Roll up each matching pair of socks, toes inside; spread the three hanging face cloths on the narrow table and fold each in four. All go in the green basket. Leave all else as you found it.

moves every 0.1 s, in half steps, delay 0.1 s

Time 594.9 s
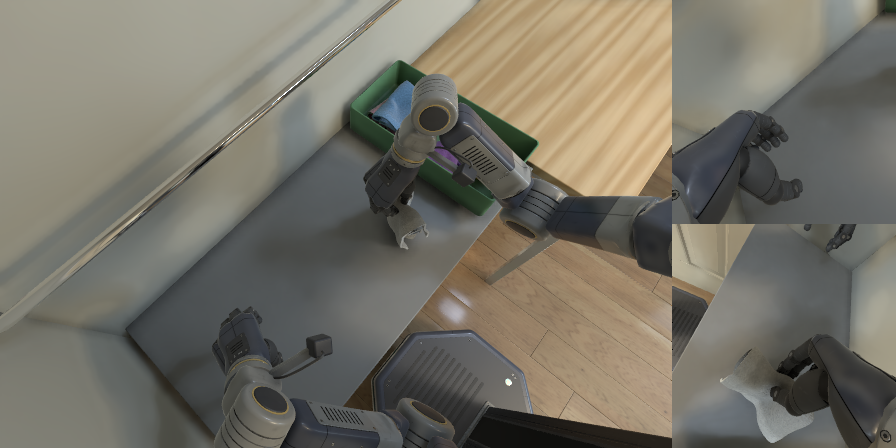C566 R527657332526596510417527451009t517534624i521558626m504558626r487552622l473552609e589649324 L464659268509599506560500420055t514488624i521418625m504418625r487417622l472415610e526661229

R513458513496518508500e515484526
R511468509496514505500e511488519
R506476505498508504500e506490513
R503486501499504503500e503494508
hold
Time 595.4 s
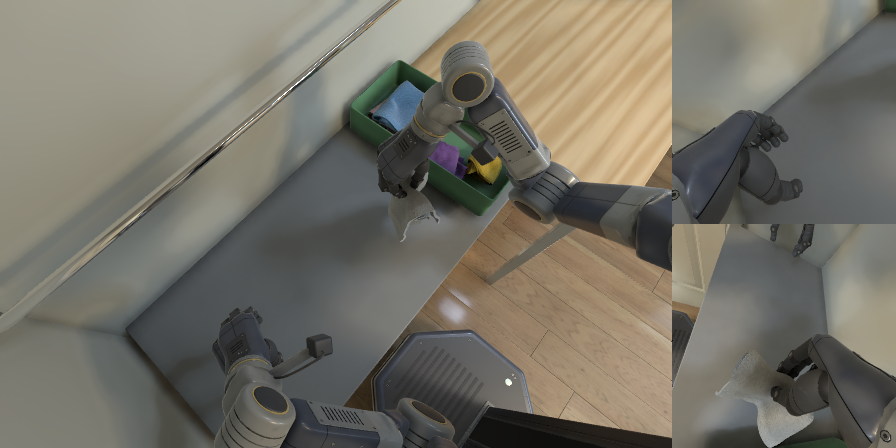C566 R529648334521598504410521462009t516534624i521558626m504558626r487552622l473552609e591646329 L464659268508599506560500420055t514488624i521418625m504418625r487417622l472415610e526661229

hold
R502500499
hold
hold
hold
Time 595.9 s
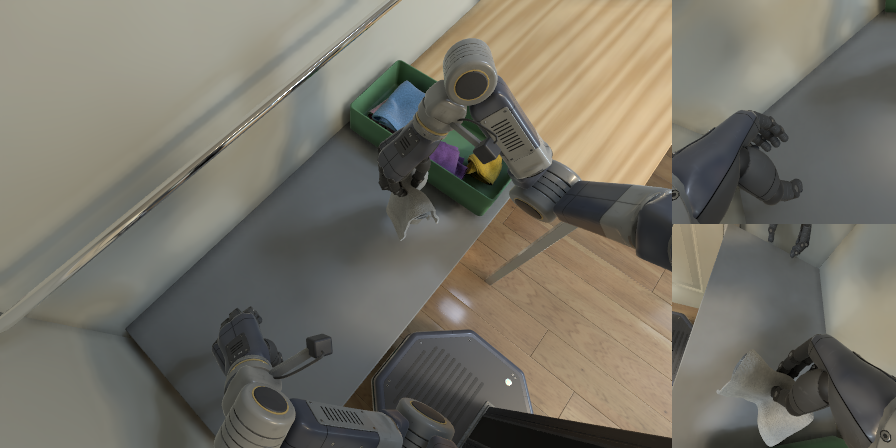C566 R529648335521598504410521462009t516534624i521558626m504558626r487552622l473552609e591646329 L464659268508599506560500420055t514488624i521418625m504418625r487417622l472415610e526661230

hold
hold
hold
hold
hold
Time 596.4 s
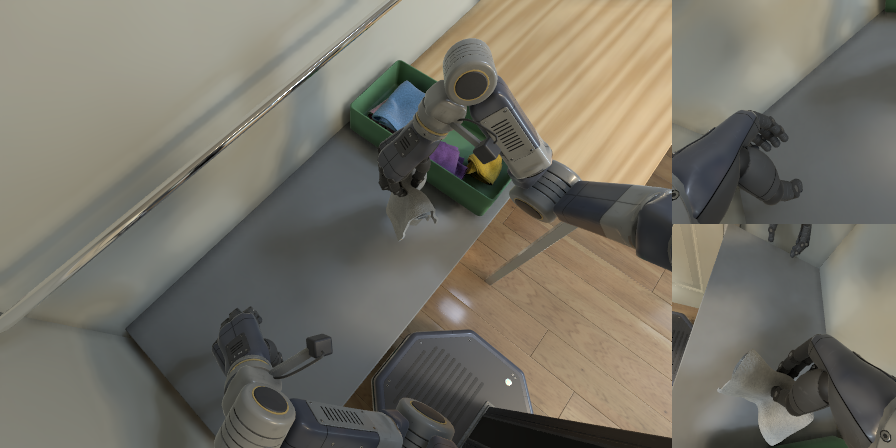C566 R529648335521598504410521462009t516534624i521558626m504558626r487552622l473552609e591646329 L464659268508599506560500420055t514488624i521418625m504418625r487417622l472415610e526661230

hold
hold
hold
hold
hold
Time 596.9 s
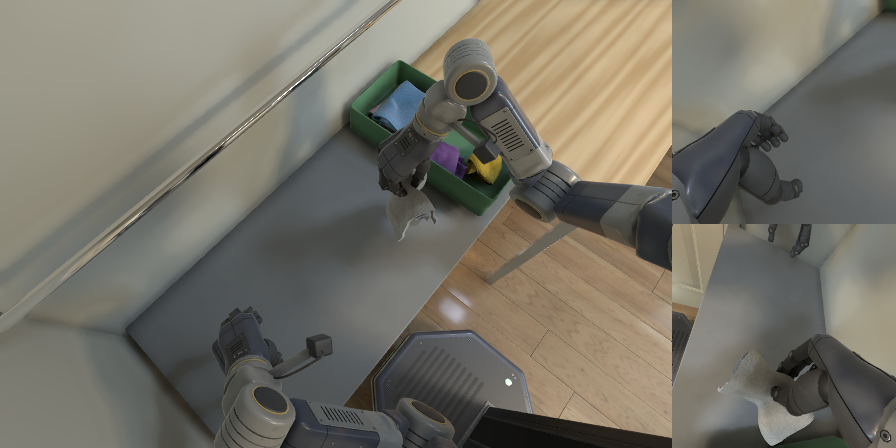C566 R529648335521598504410521462009t516534624i521558626m504558626r487552622l473552609e591646329 L464659268508599506560500420055t514488624i521418625m504418625r487417622l472415610e526661230

hold
hold
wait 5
R504494502500504500500
R507488507500510500500
R509482513499514503500e508492512
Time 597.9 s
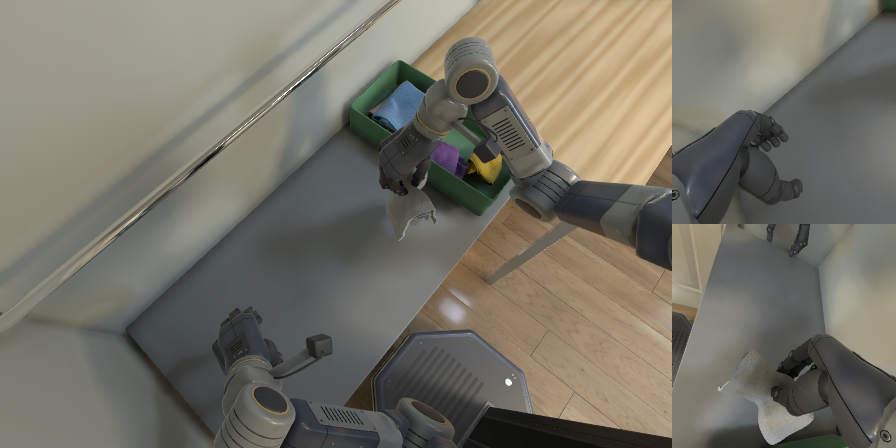C566 R530647335521598503409521465009t516534624i521558626m504558626r487552622l473552609e592646329 L464659268508599506560500420055t514488624i521418625m504418625r487417622l472415610e526661230

R512478518499518503500e514488517
R519474524499522503500e516486516
R521472527499526503500e517486518
R520474530499526503500e524484520
R521478531499526503500e529482521
